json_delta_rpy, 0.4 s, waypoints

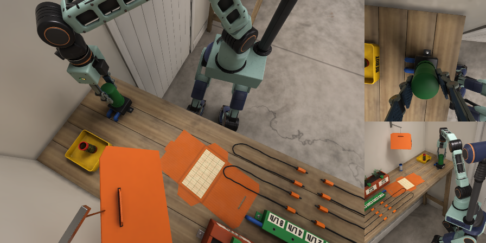R 411 -406 120, 1 0 -100, -98 -20 -1, 51. Base. Camera 632 -39 668, -32 -13 -94, -30 95 -3

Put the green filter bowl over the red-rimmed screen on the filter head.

{"arm": {"position": {"x": -0.4, "y": -0.2, "z": -4.6}, "rotation": {"roll": 0.0, "pitch": 0.0, "yaw": -10.8}, "grip": 0.30}, "base": {"forward": -0.1, "left": 0.0, "turn_left": 0.0}}
